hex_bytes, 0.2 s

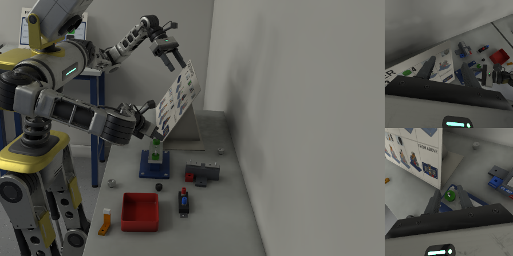R -76 723 1475, 53 63 57, 74 0 -68, 40. L -17 492 1630, 59 67 -45, -60 0 -80, 62. Base. Camera 821, 4 42 91, 100 -8 0

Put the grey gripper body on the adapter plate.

94E93B73B6F27CE8EE92A8008008008008008006ED800800800
